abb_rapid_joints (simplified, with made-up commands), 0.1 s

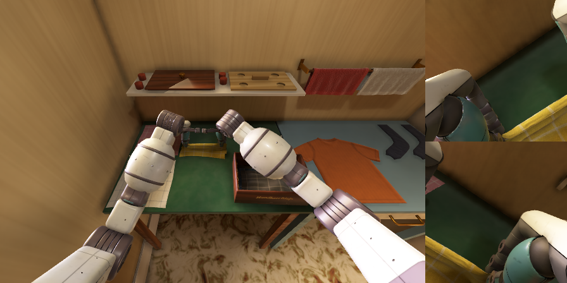R joints 61 24 -49 97 18 -80 48, 780 -47 71, 2 0 -100, 100 0 2, 0, tips 21 46 154, 31 61 155, 6 60 154. L joints 47 13 -20 98 8 -83 21, 783 136 71, 1 1 -100, -100 0 -1, 0, tips 20 -42 154, 26 -60 154, 6 -60 153. Torso joints 495. Base. Head 0 46. Camera 187 0 683, 70 0 -72, 0 -100 0
T_ROB_R: MoveAbsJ [61.4,23.9,-49.1,96.8,17.5,-80.4,48.2], v10, fine, tool0;
T_ROB_R: g_MoveTo 0.0;
T_ROB_R: Set_thumb [21.4,46.2,154.3];
T_ROB_R: Set_index [30.6,61.4,154.5];
T_ROB_R: Set_middle [5.6,59.8,154.3];
T_ROB_L: MoveAbsJ [47.0,13.4,-20.1,98.5,7.9,-83.0,21.3], v10, fine, tool0;
T_ROB_L: g_MoveTo 0.0;
T_ROB_L: Set_thumb [19.9,-41.6,153.9];
T_ROB_L: Set_index [25.9,-60.2,153.8];
T_ROB_L: Set_middle [6.4,-60.3,153.5];
Set_torso [494.8];
Set_base [0.0,0.0,0.0];
Set_head [-0.1,45.7];

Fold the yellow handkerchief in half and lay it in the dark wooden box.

T_ROB_R: MoveAbsJ [61.1,24.0,-49.2,96.6,17.4,-80.0,48.2], v20, fine, tool0;
T_ROB_R: g_MoveTo 0.3;
T_ROB_R: Set_thumb [24.4,76.3,142.6];
T_ROB_R: Set_index [28.9,43.0,146.7];
T_ROB_R: Set_middle [6.4,52.7,150.5];
T_ROB_L: MoveAbsJ [46.6,13.4,-20.1,98.4,7.8,-82.6,21.3], v20, fine, tool0;
T_ROB_L: Set_thumb [24.1,-71.7,143.2];
T_ROB_L: Set_index [29.0,-43.3,146.8];
T_ROB_L: Set_middle [6.8,-54.0,150.1];
Set_base [0.1,0.0,0.0];
